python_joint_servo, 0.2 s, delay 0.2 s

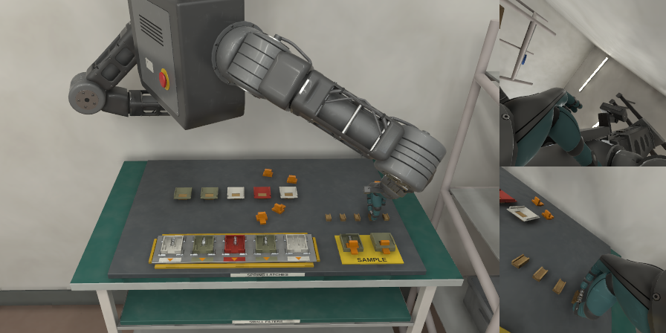R joints 54 50 -99 85 97 -20 -42, 476 -208 43, -1 0 -100, 49 87 0, 16, tips 15 25 124, 15 70 126, 7 43 73, -10 40 64. L joints -54 13 -7 138 155 -81 13, 146 147 518, -40 -20 90, -79 57 -22, 96, tips 15 12 123, 21 -106 124, 4 -106 125, -13 -107 122. Torso joints 566. Base. Camera -370 -912 873, 42 73 -54, 87 -50 0
right.servo_j([0.945, 0.877, -1.727, 1.479, 1.685, -0.344, -0.726])
right.gripper.move(0.016)
right.move_thumb(0.015, 0.025, 0.124)
right.move_index(0.015, 0.070, 0.126)
right.move_middle(0.007, 0.043, 0.073)
right.move_ring(-0.010, 0.040, 0.064)
left.servo_j([-0.951, 0.220, -0.116, 2.412, 2.697, -1.406, 0.221])
left.gripper.move(0.096)
left.move_thumb(0.015, 0.012, 0.123)
left.move_index(0.021, -0.106, 0.124)
left.move_middle(0.004, -0.106, 0.125)
left.move_ring(-0.013, -0.107, 0.122)
torso.move(0.566)
base.move(0.000, 0.000, 0.000)

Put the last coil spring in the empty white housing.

right.servo_j([1.045, 1.017, -1.818, 1.730, 1.427, -0.336, -0.421])
right.gripper.move(0.014)
right.move_thumb(0.015, 0.027, 0.125)
right.move_index(0.015, 0.068, 0.125)
right.move_middle(0.007, 0.043, 0.072)
right.move_ring(-0.010, 0.040, 0.063)
left.servo_j([-0.953, 0.220, -0.116, 2.412, 2.697, -1.408, 0.220])
